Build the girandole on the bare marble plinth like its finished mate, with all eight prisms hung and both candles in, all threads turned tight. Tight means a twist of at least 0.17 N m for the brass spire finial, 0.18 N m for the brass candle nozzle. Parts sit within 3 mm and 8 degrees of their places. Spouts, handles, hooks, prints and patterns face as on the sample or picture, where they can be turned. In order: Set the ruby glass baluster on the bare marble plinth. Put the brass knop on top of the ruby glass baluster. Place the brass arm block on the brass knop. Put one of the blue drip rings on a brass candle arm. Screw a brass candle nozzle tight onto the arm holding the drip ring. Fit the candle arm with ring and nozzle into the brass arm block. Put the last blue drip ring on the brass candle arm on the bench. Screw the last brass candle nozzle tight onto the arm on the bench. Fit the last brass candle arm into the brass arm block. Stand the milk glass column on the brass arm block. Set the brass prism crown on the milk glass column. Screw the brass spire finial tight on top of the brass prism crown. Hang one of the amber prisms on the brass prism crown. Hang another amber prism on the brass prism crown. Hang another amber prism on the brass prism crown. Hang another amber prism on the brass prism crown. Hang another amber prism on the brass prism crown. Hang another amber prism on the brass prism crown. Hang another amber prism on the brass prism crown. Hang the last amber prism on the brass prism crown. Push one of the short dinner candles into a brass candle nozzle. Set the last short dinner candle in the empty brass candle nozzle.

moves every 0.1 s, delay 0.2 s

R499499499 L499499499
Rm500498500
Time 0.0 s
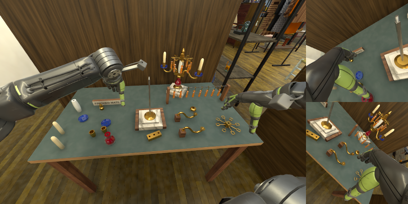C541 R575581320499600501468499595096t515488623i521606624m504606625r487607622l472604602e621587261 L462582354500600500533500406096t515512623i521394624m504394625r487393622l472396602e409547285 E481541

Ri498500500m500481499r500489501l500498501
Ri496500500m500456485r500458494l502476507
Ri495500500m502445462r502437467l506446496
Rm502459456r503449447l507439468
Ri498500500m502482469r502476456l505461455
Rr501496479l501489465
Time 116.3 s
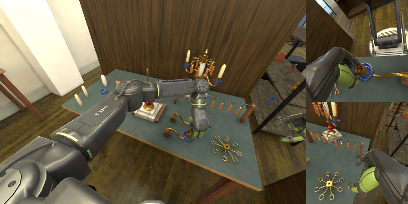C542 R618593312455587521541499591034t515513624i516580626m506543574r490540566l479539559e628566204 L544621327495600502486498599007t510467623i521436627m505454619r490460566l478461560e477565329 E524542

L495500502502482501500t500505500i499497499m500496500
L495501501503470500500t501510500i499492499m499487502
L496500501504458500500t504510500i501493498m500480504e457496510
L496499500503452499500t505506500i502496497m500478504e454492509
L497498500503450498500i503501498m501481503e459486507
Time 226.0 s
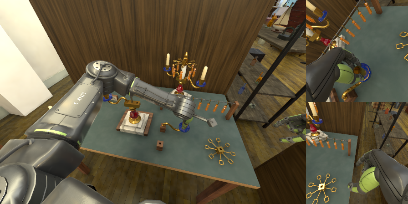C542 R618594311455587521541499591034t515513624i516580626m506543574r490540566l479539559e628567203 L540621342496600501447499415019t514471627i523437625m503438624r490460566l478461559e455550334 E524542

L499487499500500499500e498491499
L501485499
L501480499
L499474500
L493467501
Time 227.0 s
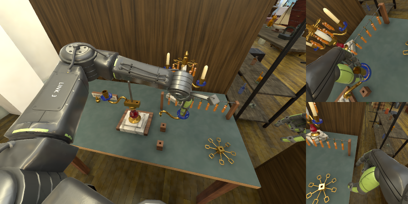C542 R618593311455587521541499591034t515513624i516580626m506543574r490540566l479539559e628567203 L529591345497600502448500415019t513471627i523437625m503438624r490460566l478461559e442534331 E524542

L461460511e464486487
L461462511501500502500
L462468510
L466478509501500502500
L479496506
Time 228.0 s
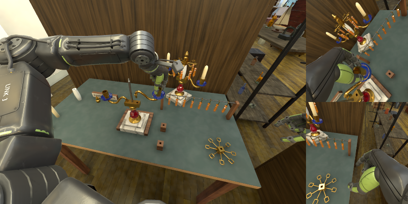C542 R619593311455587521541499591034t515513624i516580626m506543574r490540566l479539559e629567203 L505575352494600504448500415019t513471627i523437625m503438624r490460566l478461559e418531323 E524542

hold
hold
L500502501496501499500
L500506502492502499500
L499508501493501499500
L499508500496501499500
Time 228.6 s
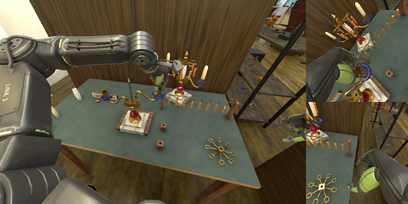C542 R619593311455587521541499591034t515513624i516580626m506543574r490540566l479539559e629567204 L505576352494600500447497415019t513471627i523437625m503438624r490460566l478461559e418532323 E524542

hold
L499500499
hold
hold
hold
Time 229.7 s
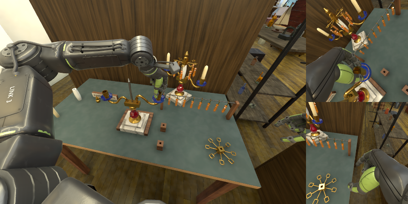C542 R619593311455587521541499591034t515513624i516580626m506543574r490540566l479539559e629567204 L505581352495600495446493416019t513471627i523437625m503438624r490460566l478461559e417534324 E524542

L499505499
L500504499
L500504500e501498500
L499504499
L499503499
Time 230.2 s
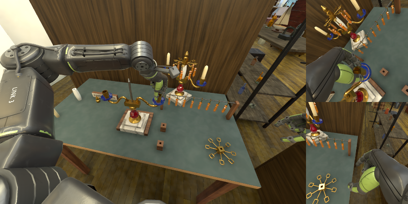C542 R619593311455587521541499591034t515513624i516580626m506543574r490540566l479539559e629567203 L505584352495600495446493416019t513471627i523437625m503438624r490460566l478461559e417535324 E524542

L499504499
L499504499
hold
hold
hold
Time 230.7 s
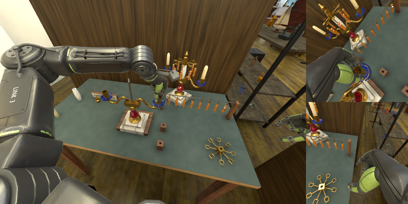C542 R619593311455587521541499591034t515513624i516580626m506543574r490540566l479539559e628567204 L505587352495600495446493416019t514471627i523437625m503438624r490460566l478461559e417536324 E524542

L498500500t498493498i499509497m501509496
Lt500499500i500502500m500502500
Lt500501500i500498500m500498500
Lt500502499i500495500m499495500
Lt500507498i500491500m500491500
Lt501512497i500485500m501485501
Lt501507498i500487500m503491501
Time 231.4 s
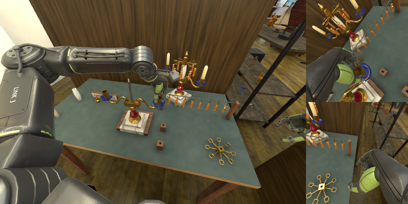C542 R619593311455587521541499591034t515513624i516580626m506543574r490540566l479539559e629567204 L505587352495600495446493416025t514474627i523433625m502435624r490460566l478461559e417536324 E524542

Lt501501499i501496500m503499501
L499495499t501497499i501505500
L499485499t501497500i500507500m501503500
L499475500t500498500
L499469500m501501500
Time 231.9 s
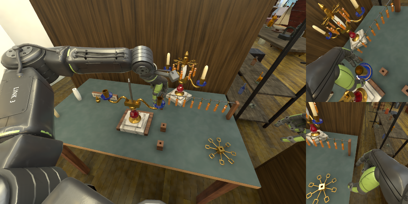C542 R619593311455587521541499591034t515513624i516580626m506543574r490540566l479539559e629567204 L505585352495600495446493416040t515481624i524425625m505427625r490460566l478461559e417535324 E524542

L499468499t500499500
L499472499
L499480500
L499490500
hold
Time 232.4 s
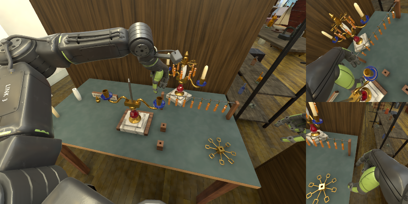C542 R619593311455587521541499591034t515513624i516580626m506543574r490540566l479539559e629567204 L505570352495600495446493416036t515479624i523427625m506428625r490460566l478461559e418530323 E524542

L499499499
hold
Li500499501
Lt500506501i500493502m499507496
Lt500517502i497481502m499519482
Lt500527500i495476500m499527464
Lt500526497i494476497m500519458
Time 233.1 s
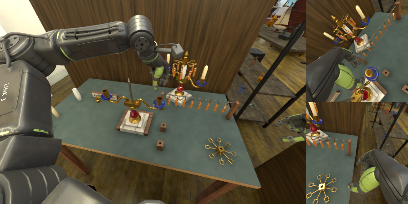C542 R619593311455587521541499591034t515513624i516580626m506543574r490540566l479539559e629567204 L505569352495600495446493416039t515482625i523423627m506432623r490460566l478461559e418530323 E524542

Lt500517496i494485496m501509472
Lt500508498m501501485
hold
Lm500500497
hold
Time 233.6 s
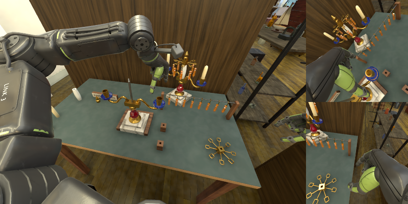C542 R619593311455587521541499591034t515513624i516580626m506543574r490540566l479539559e629567204 L505569352495600495446493416070t515512623i515397625m506456577r490460566l478461559e418530323 E524542

Lm500500499
L496501504499499499500
L491505514499497497500e493504498
L484510526498495495500
L478514537497493492500
L473518543497491491500
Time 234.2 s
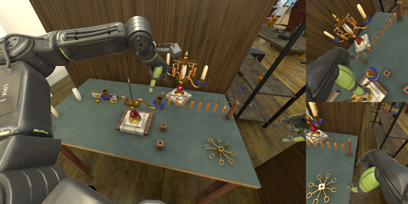C542 R619593311455587521541499591034t515513624i516580626m506543574r490540566l479539559e629567204 L503571356498600493448493415070t515512623i515398625m506456574r490460566l478461559e415532322 E524542

L467519545497490491500
L463520544498489491500e483517494
L459520541499489492500e483514492
L457520539499489492500
L456520537499489492500
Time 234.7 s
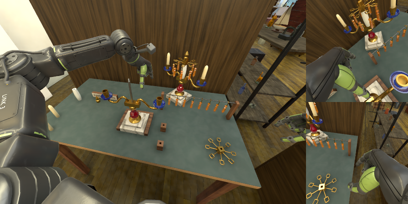C542 R619593311455587521541499591034t515513624i516580626m506543574r490540566l479539559e629567203 L487581380516598489464495407070t515512623i515398625m506456574r490460566l478461559e406542319 E524542

L455521536499489492500
L455523535499490491500
L456523533500492490500
L459522529501494491500e497512498
L464520524501495492500e500510500
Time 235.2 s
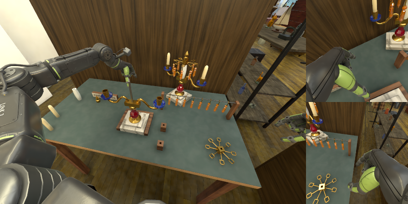C542 R619593311455587521541499591034t515513624i516580626m506543574r490540566l479539559e629567203 L463593400533594491482497402070t515512623i515398625m506456574r490460566l478461559e401551316 E524542

L472516518500496493500
L481511512500497495500
L491504505
hold
hold
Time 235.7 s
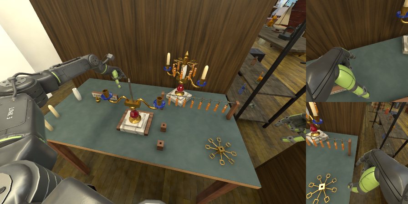C542 R619593311455587521541499591034t515513624i516580626m506543574r490540566l479539559e629567203 L448603411546589494489499401070t515512623i515398625m506456574r490460566l478461559e402556317 E524542

hold
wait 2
L501499499
hold
hold
L501498499
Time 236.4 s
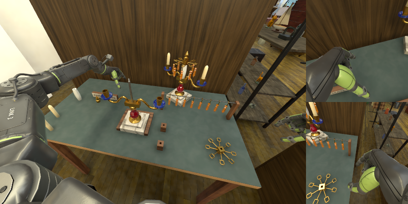C542 R619593311455587521541499591034t515513624i516580626m506543574r490540566l479539559e629567203 L448603411545589494489499401070t515512623i515398625m506456574r490460566l478461559e402556317 E524542

hold
hold
L500499499 B500505503
B498516509
B497529516
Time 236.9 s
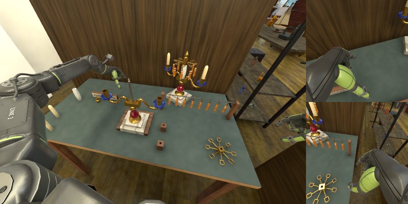C542 R618593311455587521541499591034t515513624i516580626m506543574r490540566l479539559e628567204 L449602411545589494489499401070t515512623i515398625m506456574r490460566l478461559e401556318 E524542

B495540523
B494549528
B493555532
B493558533
B493557532
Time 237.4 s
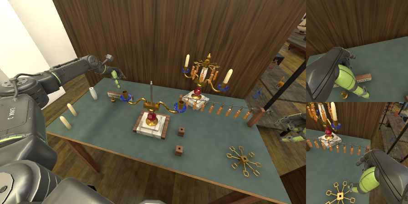C542 R618593311455587521541499591034t515513624i516580626m506543574r490540566l479539559e629567203 L448603411545589494489499401070t515512623i515398625m506456574r490460566l478461559e402556317 E524542

B494552530
B495545526
B496535521
B497523513
B499511507
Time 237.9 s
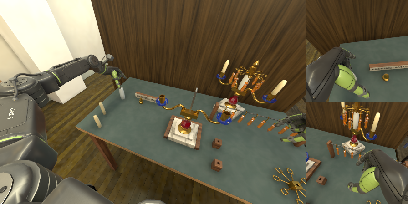C542 R619593311455587521541499591034t515513624i516580626m506543574r490540566l479539559e631567203 L449603411546589494489499401070t515512623i515398625m506456574r490460566l478461559e404555317 E524542

hold
hold
hold
hold
hold
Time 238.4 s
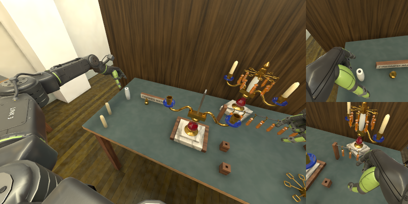C542 R619593311455587521541499591034t515513624i516580626m506543574r490540566l479539559e628567204 L449602411545589494489499401070t515512623i515398625m506456574r490460566l478461559e401556318 E524542

hold
hold
hold
L497506503500499499500t500497501i500503501
L493514507500498498500t500489501i500512500
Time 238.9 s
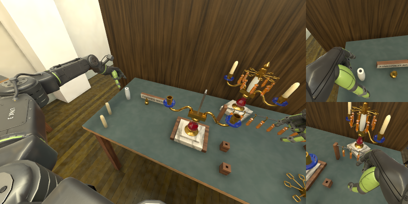C542 R619593311455587521541499591034t515513624i516580626m506543574r490540566l479539559e629567203 L449603411545589494489499401070t515512623i515398625m506456574r490460566l478461559e402556317 E524542

L490519509500498498500t500489501i500511500
L489520510501498497500t500487500i500509499
L491518510501498497500t500489500i500510500
L493513507501498498500t500488500i500513500
L497507503t500487500i500512500
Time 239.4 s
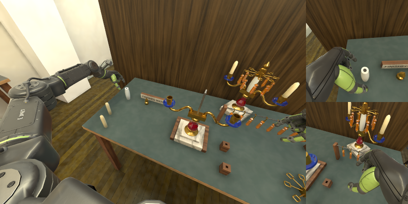C542 R619593311455587521541499591034t515513624i516580626m506543574r490540566l479539559e629567203 L444613417550587496492500400047t515496624i515413625m506456574r490460566l478461559e406562320 E524542

L498501500500499500500t500489500i500505500
Lt500498500i500504500
L500498499t501486498i502517497m500500498r500500498l501500499
Lt500498500i500504500m500501500r499500500l501500500
L502500499t501485497i501513497m500500498r500500498l500500499
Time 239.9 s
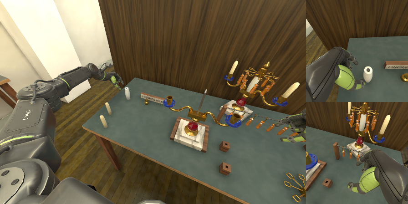C542 R619593311455587521541499591034t515513624i516580626m506543574r490540566l479539559e629567203 L443615418550586497494500400025t515482624i515428625m506456574r490460566l479461559e407563321 E524542

L507505499t500504500i499491501m500500501r500500501l500500501
L512511498
L514516498
L513518498t499504501
L510517498
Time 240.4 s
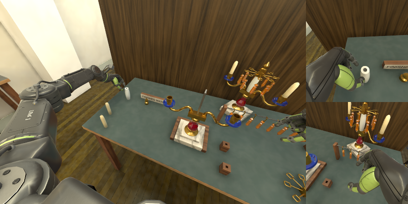C542 R619593311455587521541499591034t515513624i516580626m506543574r490540566l479539559e629567203 L448619417550586497494500400024t515480624i515426625m506457574r490460566l479461560e409565321 E524542

L507514498
L504508499
hold
hold
hold
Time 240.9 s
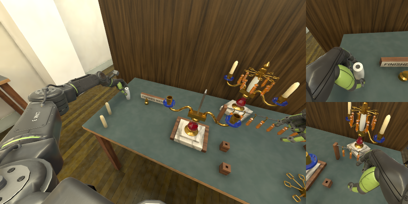C542 R619593311455587521541499591034t515513624i516580626m506543574r490540566l479539559e629567203 L451626417550586497494500400026t515482624i515425625m506457574r490460566l479461560e411568322 E524542

hold
hold
L499498499
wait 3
Lt500494500i500504500
hold
Lt500494500i500504500
Lt500495500i500504500
Lt500496500i500504500
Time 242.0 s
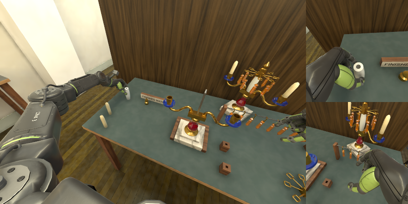C542 R619593311455587521541499591034t515513624i516580626m506543574r490540566l479539559e629567203 L451626417550586497494500400019t515476624i515428625m506457574r490460566l479461560e411568322 E524542

Lt500496500i499504500
Lt500500499i499500500
Lt501493498i501507498m500500499r500500499l500500499
Lt501485496i502514496m500500497r500500497l500500497
Lt502480494i503519494l501500497
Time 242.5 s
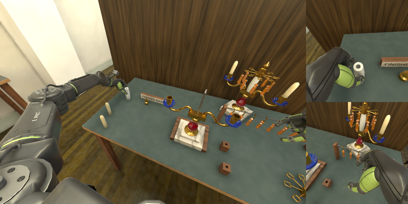C542 R619593311455587521541499591034t515513624i516580626m506543574r490540566l479539559e629567203 L451626417550586497494500400015t515474624i515431625m506457574r490460566l479461560e411568322 E524542

Lm500500497r500500497
Lm500500497r500500497l501499498
Lm500500497l501500498
Lt501482495m500500497r500500497l500500498
Lm500500497r500500497l500500498
L500492498
L501480498m500500497r500499497l500499498
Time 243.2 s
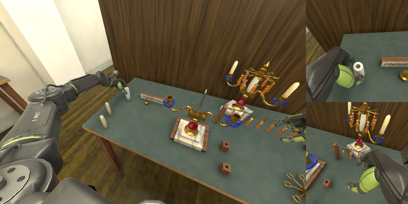C542 R619593311455587521541499591034t515513624i516580626m506543574r490540566l479539559e629567203 L451626417550586497494500400012t515472624i515432625m506456567r490460560l479460554e411568322 E524542

L507470493500501500500e491481498
L519465484500502500500
L528463476500503500500m500499498r500499499l500499499
L534463472500504500500
L536464471500504500500
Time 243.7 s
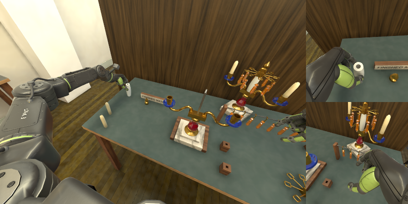C542 R619593311455587521541499591034t515513624i516580626m506543574r490540566l479539559e629567203 L458611411550586496491500400012t514472624i515432625m506456564r490459557l478459552e404558319 E524542

L537465470500504500500r499499499
L537466469500504500500
L537466469500504499500e499484498
L537466469500504499500
L537466469499504500500
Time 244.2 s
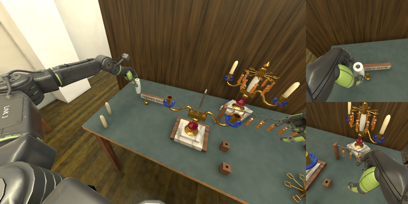C542 R619593311455587521541499591034t515513624i516580626m506543574r490540566l479539559e629567203 L478593395550587493484501401013t514472624i515432625m506455563r490458556l478458551e401550316 E524542

L538467470499504500500
L538467470500504500500
L538467469500504500500
L537467468500505500500e515482507
L537467469500505499500e519480508
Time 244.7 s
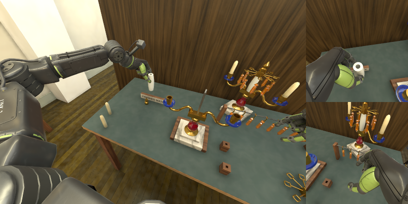C542 R619593311455587521541499591034t515513624i516580626m506543574r490540566l479539559e629567203 L499576379549587489477500403013t514472624i515432625m506455563r490458556l478458551e405543319 E524542

L537468469500504499500e521480508
L537469469500504500500e523482508
L538468469500504500500e526479507
L538468469499504500500e528478506
L537467468499504500500e530478505
